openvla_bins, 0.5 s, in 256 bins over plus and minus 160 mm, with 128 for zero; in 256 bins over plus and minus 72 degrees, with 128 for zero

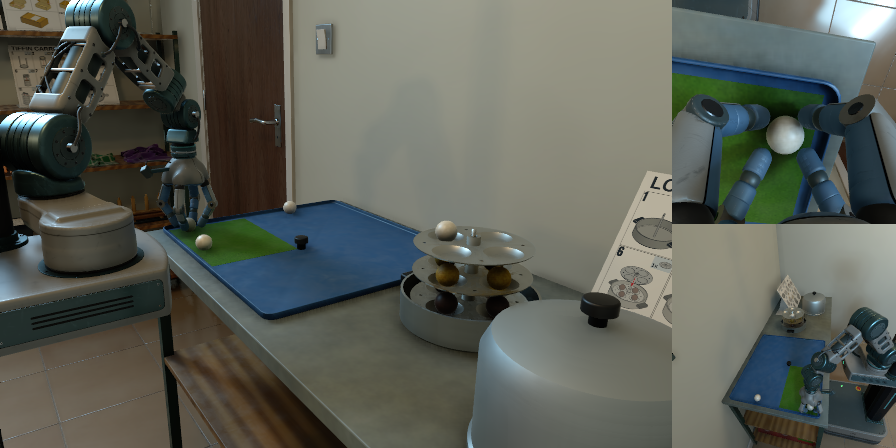R -366 -9 1360, -1 96 28, 5 -28 96, 44, tips 0 -31 157, 31 0 157, 0 32 158, -31 0 157. Base. Camera 1243, 1 -96 -29

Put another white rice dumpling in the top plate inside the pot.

127 129 128 128 128 128 54 128 131 128 125 128 128 128 123 127 131 128 128 128 128 128
